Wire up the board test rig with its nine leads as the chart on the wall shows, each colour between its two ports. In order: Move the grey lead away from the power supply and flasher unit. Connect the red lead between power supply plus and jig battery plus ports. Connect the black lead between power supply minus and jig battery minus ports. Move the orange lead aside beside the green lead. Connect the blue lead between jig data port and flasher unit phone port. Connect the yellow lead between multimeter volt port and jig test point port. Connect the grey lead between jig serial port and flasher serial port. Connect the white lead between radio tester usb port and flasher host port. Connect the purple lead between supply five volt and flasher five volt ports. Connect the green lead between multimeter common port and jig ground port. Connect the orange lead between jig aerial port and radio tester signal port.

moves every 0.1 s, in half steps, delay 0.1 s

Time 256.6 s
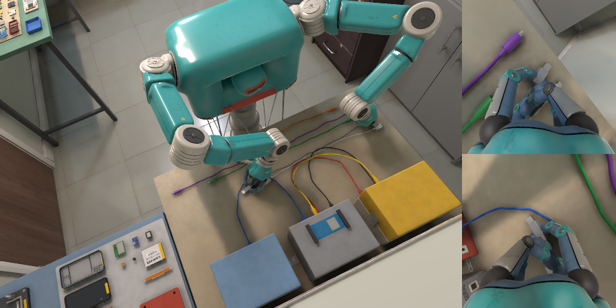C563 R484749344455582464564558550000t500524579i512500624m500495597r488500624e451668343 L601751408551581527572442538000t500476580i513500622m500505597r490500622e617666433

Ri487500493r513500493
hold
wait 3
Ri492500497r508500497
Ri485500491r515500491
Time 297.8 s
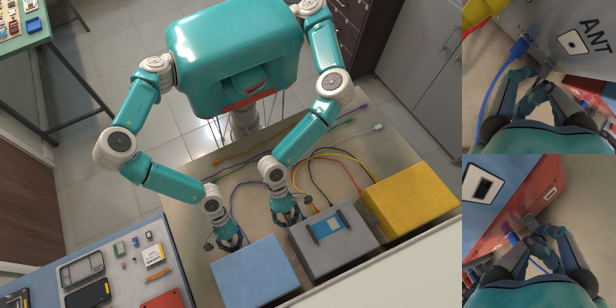C563 R471744290522583449467556576000t500524580i508500623m500495597r492500623e405657338 L517744310522582448534443425000t500476580i515500624m500505597r486500623e552676386

Ri494500499r504500500
Ri494500499r505500500
R507496483r506500499
Ri493500497r506500497
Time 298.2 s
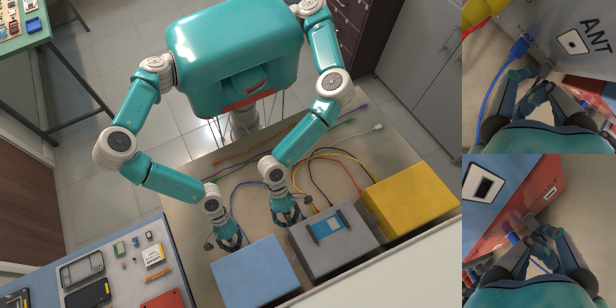C563 R471744290522583448467556576000t500524580i507500624m500495597r493500624e405657338 L516744310522582448534443425000t500476579i514500623m500505597r486500623e552676386

hold
hold
R506496489
R503496494
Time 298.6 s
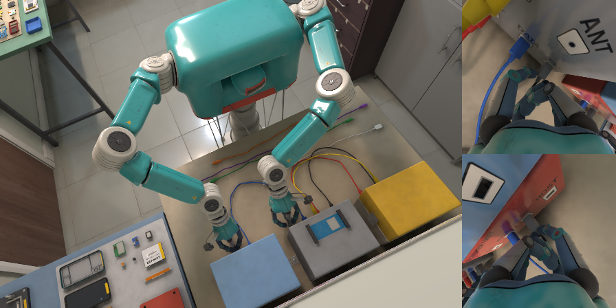C563 R471744290522583448467556576000t500524580i507500624m500495597r492500624e405657338 L516744310522582448534443425000t500476580i514500623m500505597r486500623e552676386

R502496498
R500496502i499500498r502500498
Ri500500498r503500497
Ri501500499
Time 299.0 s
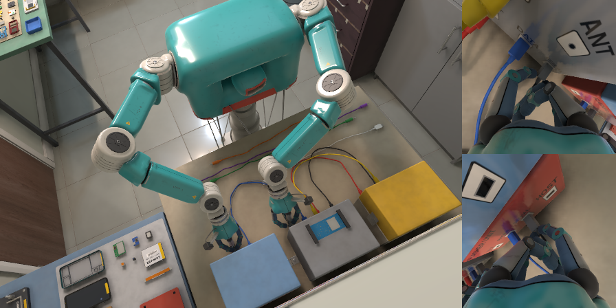C563 R470744290522582448468557575000t500524580i508500624m500495597r491500624e404657338 L517745309522582448534443425000t500476580i514500623m500505597r486500623e552676386

Ri499500498r506500496
Ri497500497r507500496 Li499500500
Ri503500499r497500499
Ri506500499r493500500
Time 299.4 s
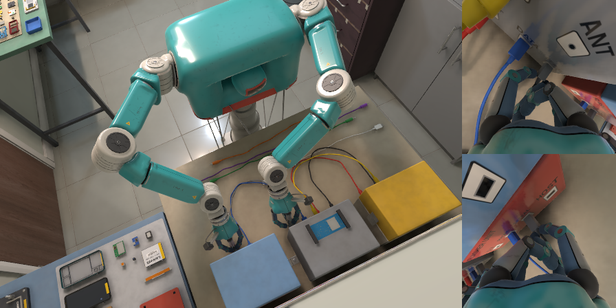C563 R471744290522582447468557575000t500524580i509500623m500495597r493500622e404657338 L517745309522582448534443425000t500476580i514500623m500505597r486500623e552676386

Ri508500500
Ri505500501r492500501 Li499500499
Ri501500501r497500501
Ri498500501r500500501 Li499500498
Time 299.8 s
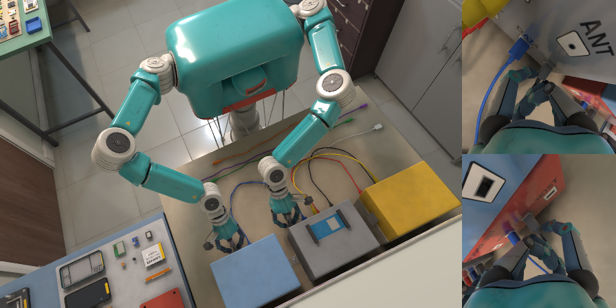C563 R471744290522582447468557575000t500524580i516500623m500495597r485500623e404657338 L517745309522582448534443425000t500476580i513500623m500505597r486500623e552675386

hold
hold
Li499500500
Li499500501
Li499500502
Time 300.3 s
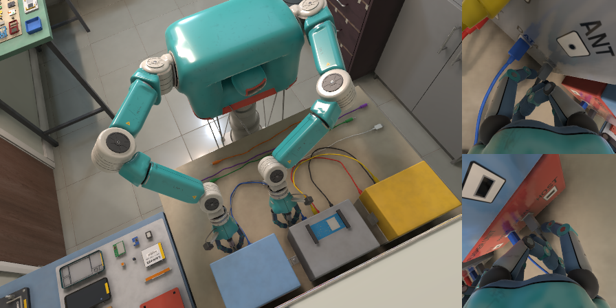C563 R471744290522582447468557575000t500524580i514500623m500495597r486500623e404657338 L517745309522582448534443425000t500476580i513500622m500505597r486500623e552676386

Li498500502
hold
R497496506 L499496506i498500500
R493486519 L491486521i498500498
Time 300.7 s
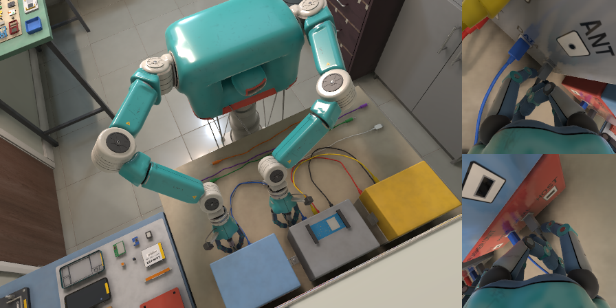C563 R470744290522582447468557575000t500524580i514500623m500495597r486500623e404657338 L517745309522583448534444425000t500476580i513500625m500505597r486500623e552675386

R486472536 L484472540i501500498
R477458555498502500500 L479458561498498498500i501500498
R478450567500506500500 L481448574498494498500
R493446560500516500500 L502446567500482498500i501500500
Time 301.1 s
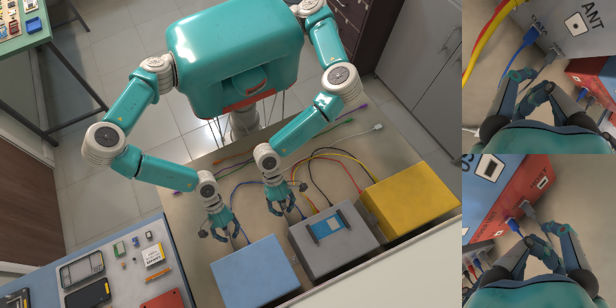C563 R467737300522582447469558575000t500524580i514500623m500495597r486500623e399653340 L513738320523582448534443425000t500476579i512500623m500505597r486500623e555670386

R511448546500526500500e521464507 L530448553500470498500e519454509
R525448536500530500500 L544450543500466500500e523456511
R528450530500532500500 L547452539502464500500
R528452530500532500500 L545452539502464500500
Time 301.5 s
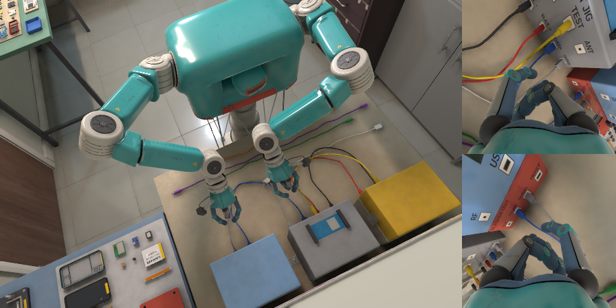C563 R469726309511582444484558580000t500524579i514500623m500495597r486500623e401646343 L520727331534582454549442435000t500476580i513500623m500505597r486500623e560660388

R528452529500532500500 L547454537500466500500
R528454529500532500500 L549456540500466500500
R530460531500532500500 L550464542500464500500
R531476533500532500500 L556480545500464498500
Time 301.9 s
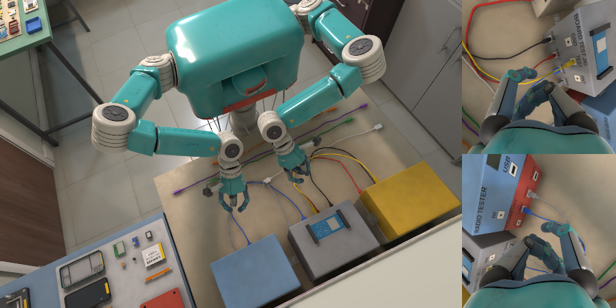C563 R475717316497582443504558582000t500524580i514500623m500495597r486500623e412640343 L530718340545582465565443450000t500476580i513500623m500505597r486500623e566653391

R535490536500532500500 L561496550502466498500
R537500538500532500500 L567504553502466500500e542494518
R536504540500530500500e573502509 L567506553500466500500e543492521
R536506540500530500500e573504511 L565504552500464500500
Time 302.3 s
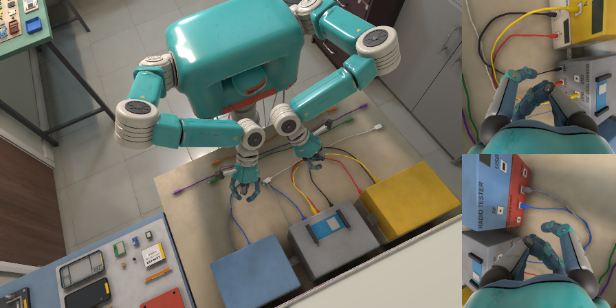C563 R483715324483582445524557578000t500524580i514500623m500495597r486500623e426638345 L545718351553582478576443469000t500476580i513500623m500505597r486500623e575651395

R536506540500532500500 L567504555500464500500
R536506540500532500500 L567506553500466498500
R537506538500532500500 L565506552500466498500
R535506538500532500500 L565504552500464500500
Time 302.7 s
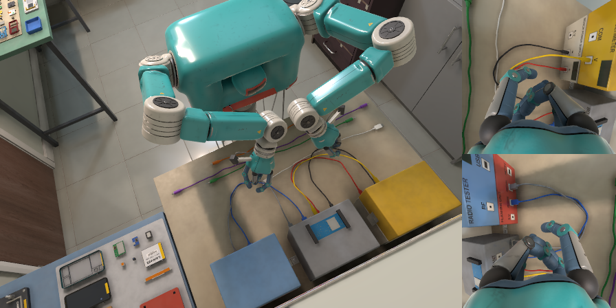C563 R491717332470582451542558570000t500524580i514500623m500495597r486500623e442640347 L559719363557582493581442490000t500476580i513500623m500505597r486500623e586650401

R536506540500532500500 L569506553502464500500
R536506540500532500500 L569508553502466500500
R534508540500530500500 L567514553500466500500
R536526540500528500500e555530524 L565530552500472500500e544512541
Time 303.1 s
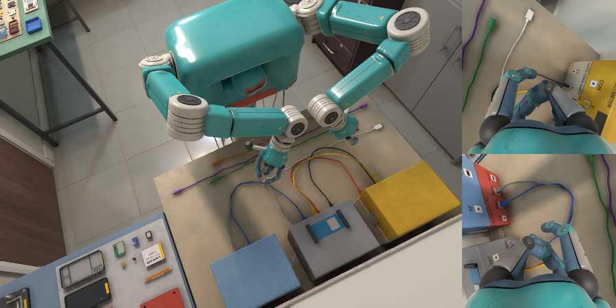C563 R499719341459582460558558557000t500524580i514500623m500495597r486500623e454645351 L575722375556582508581443512000t500476579i513500623m500505597r486500623e597652410

R538546542500526500500e559542525 L561552550500478500500e539522536
R536564540500520500500e555554523 L558564545500482500500
R531572535500516500500e546560519 L554566543500486500500
R524564530500512498500e533568509 L545558537500490500500
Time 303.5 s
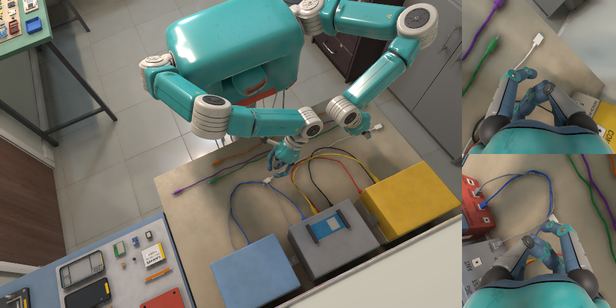C563 R507731350452582467567558546000t500524579i514500623m500495597r486500623e467654356 L588734386554582518578443525000t500476580i513500623m500505597r486500623e607656418

R520552527500510498500e520574501 L536548532500490500500
R515538520e512560500 L527534522
R510524512498504500500e508538503 L518522515500496498500e507504507
R505510507 L509510509e504508503
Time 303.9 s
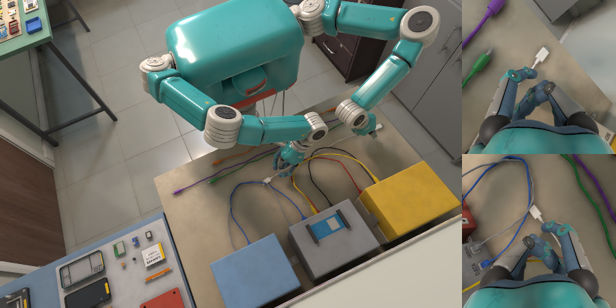C563 R511742355450582471570558542000t500524580i514500623m500495597r486500623e472668358 L596744392553582521577443530000t500476580i513500623m500505597r486500623e612662424

hold
hold
hold
hold
R500498502
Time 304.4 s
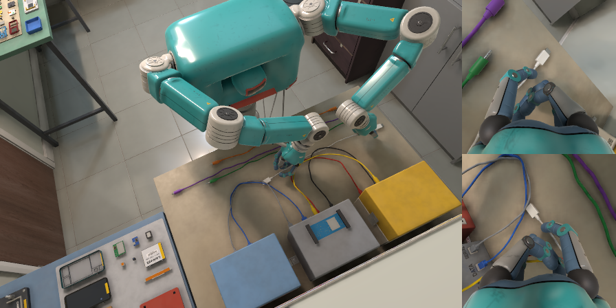C563 R511743355450582471571558541000t500524579i514500623m500495597r486500623e473671358 L596745393553582522576442530000t500476580i513500623m500505597r486500623e612663424

L497496504
L497494506
L497494506
hold
hold
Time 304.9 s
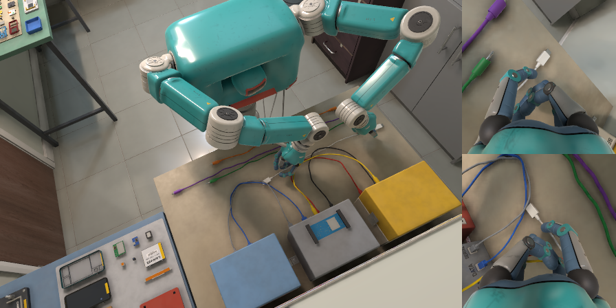C563 R511743355450582471571558541000t500524580i514500623m500495597r486500623e473671358 L596744394553582522576442530000t500476580i513500623m500505597r486500623e612663424

R486498496 L509500507
R473500490500496500500 L520502513
R462504484500494500500 L529504521498502500500
R458506482502494498500 L533506523
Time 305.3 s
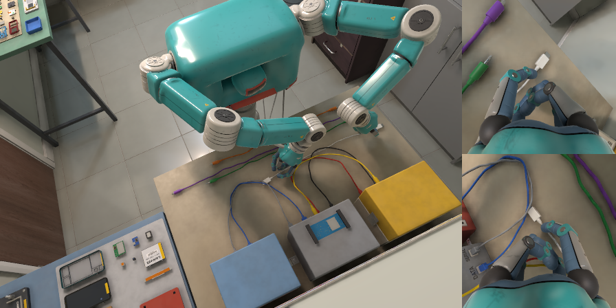C563 R509743354451582470570558542000t500524580i514500623m500495597r486500623e471670356 L598745395553582522576442530000t500476580i513500623m500505597r486500623e613663426

R468510487502496498500 L526510518500502500500
R481516491500498500500 L515514508
R490518497 L508516503
R498514500 L502514502
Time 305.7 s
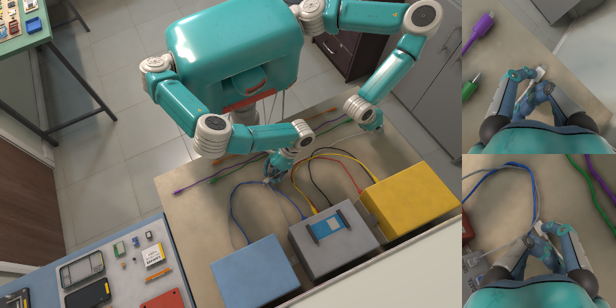C563 R502746351452582469569557545000t500524580i514500623m500495597r486500623e465670351 L603747398554582520576443529000t500476580i513500623m500505597r486500623e616664431

R500512502 L498512502
R500510502 L498510500
R500508502r501500500 L500508502r501500501
R500506502i499500499r502500499 L500508502i500500501r502500501
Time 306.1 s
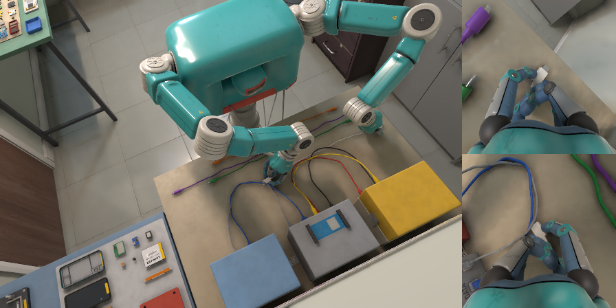C563 R501750350452582469569557545000t500524580i514500624m500495597r486500624e465672351 L604751398554582521576442529000t500476579i514500623m500505597r486500623e616666430

Ri498500499r503500499 Lr503500501
Rr504500499 Li499500501r504500501
R500506502i497500499r505500499 Li498500501r504500500
Ri496500499r506500499 Lr504500499
L501508504i491500499r510500497
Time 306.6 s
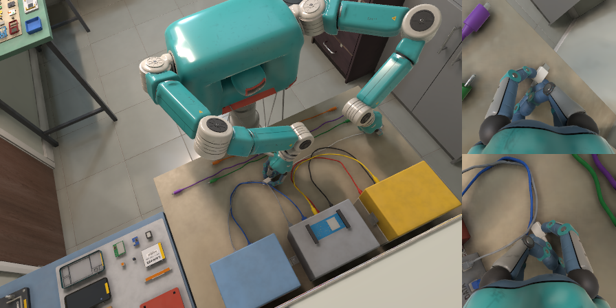C563 R502750350452582469569557544000t500524580i514500623m500495597r486500623e465672352 L604751398554581520576442529000t500476580i514500624m500505597r487500624e616666430

Li484500492r516500492
hold
Li486500491r516500491
Li487500492
Lr514500492
Lr514500493
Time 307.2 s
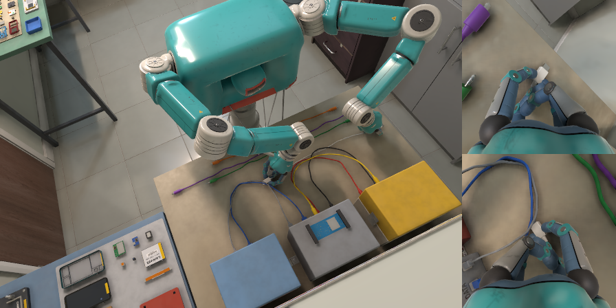C563 R502750350452582468569557544000t500524580i514500623m500495597r487500624e466672352 L604751398554581520576442529000t500476579i513500623m500505597r488500624e616666430

hold
Li487500494
Lr513500494
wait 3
Li485500491r515500491
hold
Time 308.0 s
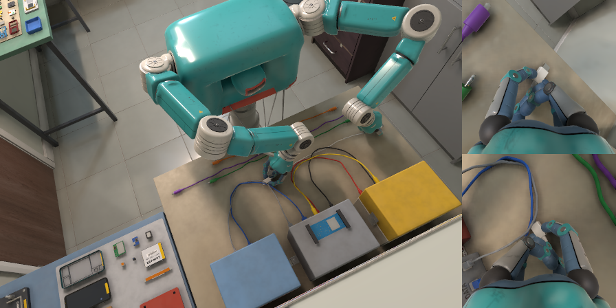C563 R502750350452582468569557544000t500524580i514500623m500495597r487500624e466672352 L604751398554581520576442529000t500476579i513500623m500505597r488500624e616666430

hold
Li485500492
Li486500493
hold
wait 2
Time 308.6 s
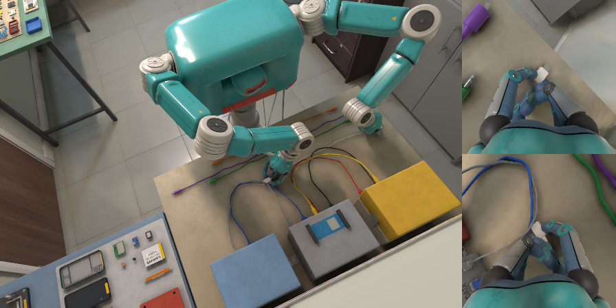C563 R502750350452582468569557544000t500524580i514500623m500495597r487500624e466672352 L604751398554581520576442529000t500476580i513500623m500505597r487500623e616666430

hold
hold
Ri486500493r515500492
Ri485500492
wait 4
Rr513500493
Ri487500493
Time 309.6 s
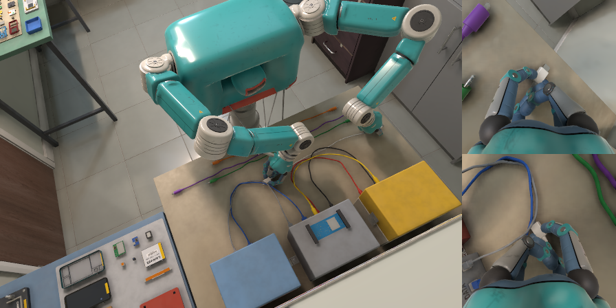C563 R502750350452582469569557544000t500524579i513500623m500495597r488500623e465672352 L604751398554581520576442529000t500476580i513500623m500505597r487500623e616666430

hold
hold
Ri486500493r515500492
Ri485500491r515500491
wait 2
Ri485500492r515500492
hold
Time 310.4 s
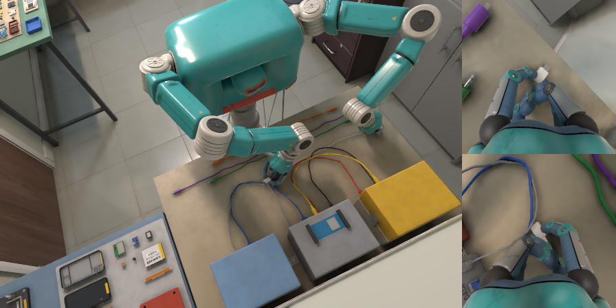C563 R501750350452582469569557544000t500524579i513500622m500495597r488500622e465672351 L604751398554581520576442529000t500476580i513500623m500505597r487500623e616666430

hold
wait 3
R499498504 L499498504
R499492504 L499488504
R505490507 L500478502
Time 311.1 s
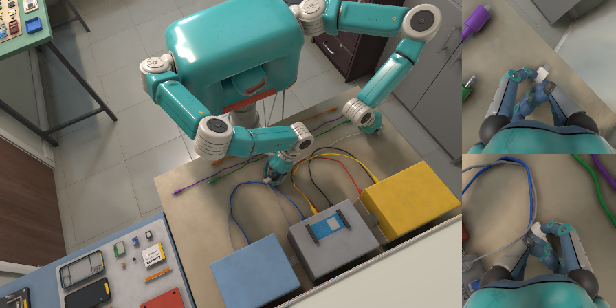C563 R501750350452582469569557544000t500524580i513500622m500495597r488500622e465672351 L604751398554582520576442529000t500476579i513500623m500505597r488500623e616666430

R511490510 L496472499
R516492513 L496482501i485500492
R517492511
R515486510
